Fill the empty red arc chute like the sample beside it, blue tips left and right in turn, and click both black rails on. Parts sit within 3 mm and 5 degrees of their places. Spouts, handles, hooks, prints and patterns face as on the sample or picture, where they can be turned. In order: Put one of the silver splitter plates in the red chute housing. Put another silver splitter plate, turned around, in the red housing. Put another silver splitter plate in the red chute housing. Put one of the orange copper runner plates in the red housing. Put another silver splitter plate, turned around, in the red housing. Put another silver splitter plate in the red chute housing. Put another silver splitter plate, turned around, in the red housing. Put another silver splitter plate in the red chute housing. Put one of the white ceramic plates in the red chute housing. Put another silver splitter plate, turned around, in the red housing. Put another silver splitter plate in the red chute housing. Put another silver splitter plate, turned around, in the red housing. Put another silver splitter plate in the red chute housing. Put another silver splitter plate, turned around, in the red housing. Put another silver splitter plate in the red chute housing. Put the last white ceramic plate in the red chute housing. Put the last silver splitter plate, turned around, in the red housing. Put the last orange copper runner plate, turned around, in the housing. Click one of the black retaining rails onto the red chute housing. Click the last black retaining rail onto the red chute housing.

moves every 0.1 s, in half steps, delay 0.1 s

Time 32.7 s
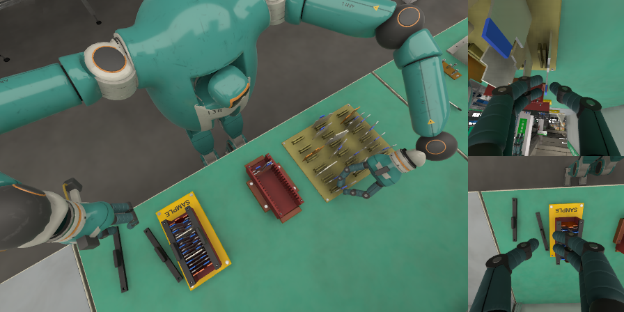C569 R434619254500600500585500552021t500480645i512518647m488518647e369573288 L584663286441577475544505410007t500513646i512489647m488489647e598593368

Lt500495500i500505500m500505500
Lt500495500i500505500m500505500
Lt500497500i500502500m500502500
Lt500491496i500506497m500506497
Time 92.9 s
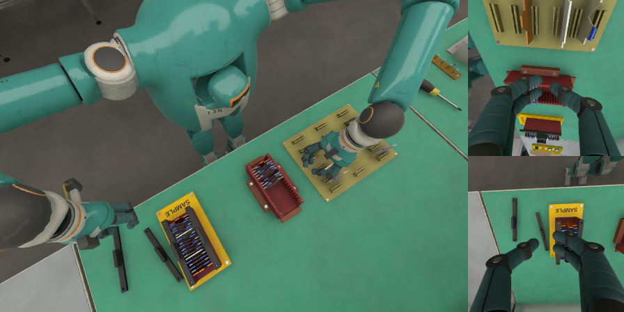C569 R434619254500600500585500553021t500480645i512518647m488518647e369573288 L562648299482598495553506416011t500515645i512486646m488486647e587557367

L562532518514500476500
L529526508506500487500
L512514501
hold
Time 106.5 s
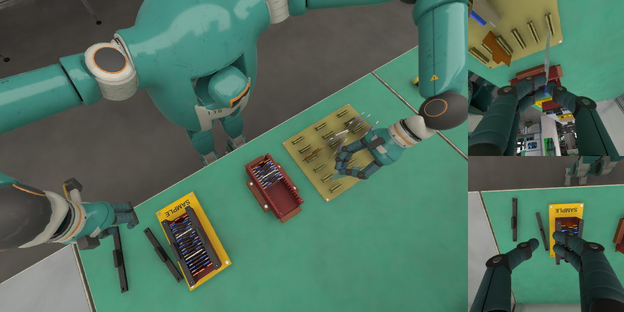C569 R434619254500600500585500552021t500480645i512518647m488518647e369573288 L572640293461590481500480402000t500507644i512494646m488494646e597570376

L442500496489600446500e459464439
L441500494496602446500e449464432
L442500496505604451500e443472427
L444498494513604457500e437480425
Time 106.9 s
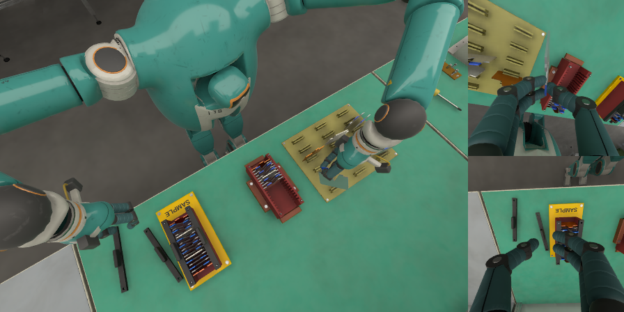C569 R434619254500600500585500553021t500480645i512518647m488518647e369573288 L560640292491599494426489434000t500507644i512494646m488494646e587563362

L444502494521604460500e428488420
L442500493528604464500e421492423
L442502493539602467500e411500422
L444502494546600470500
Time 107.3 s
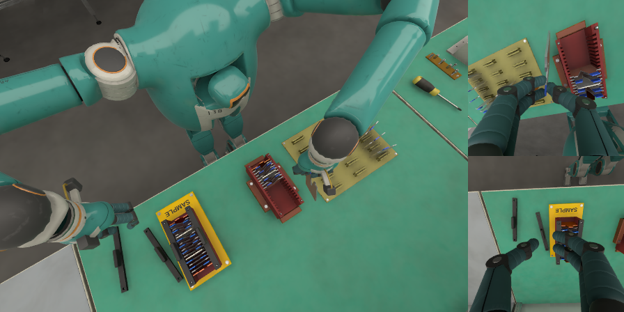C569 R434619254500600500585500552021t500480645i512518647m488518647e369574288 L548640291521597509403521508000t500507644i512494646m488494646e570562344

L444502494553596475500
L445504495556588478500
L455502495549572483500
L470500497539550490500
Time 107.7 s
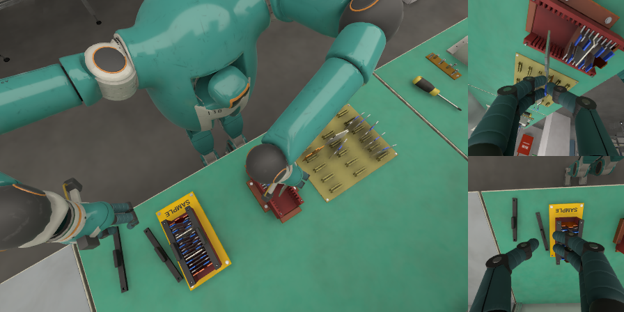C569 R434619254500600500585500553021t500480645i512518647m488518647e369573288 L536641290549585521437518575000t500507644i512494646m488494646e550567332

L486502499521526496500
L497502500508508499500
hold
L500500500500500500500
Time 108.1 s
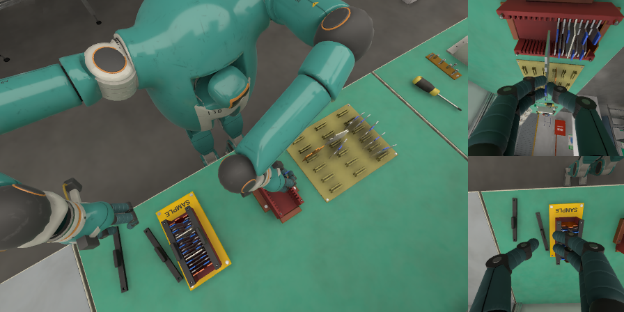C569 R434619254500600500585500553021t500480645i512518647m488518647e369573288 L533640290555580524451508587000t500507644i512494646m488494646e546568330

hold
hold
hold
hold
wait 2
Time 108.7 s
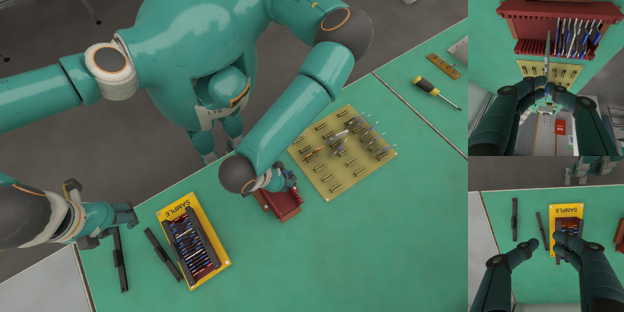C569 R434619254500600500585500552021t500480645i512518647m488518647e369573288 L533640290555580524451508587000t500507644i512494646m488494646e546568330

hold
L502506501502502501500
L502514501503504502500
L502524501
L500528500
L500528500
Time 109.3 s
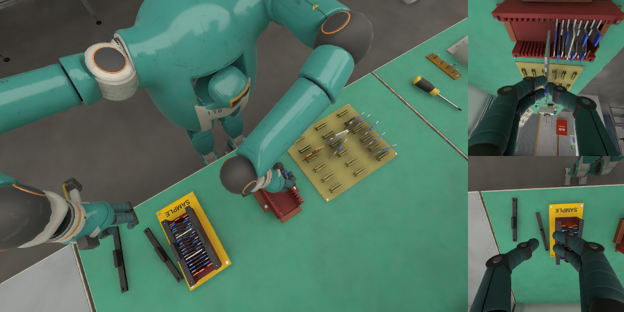C569 R434619254500600500585500552021t500480645i512518647m488518647e369573288 L534644290555580524452506588000t500507644i512494646m488494646e546571329

L500524500
L499518502
L500512500
L500510500501500498500
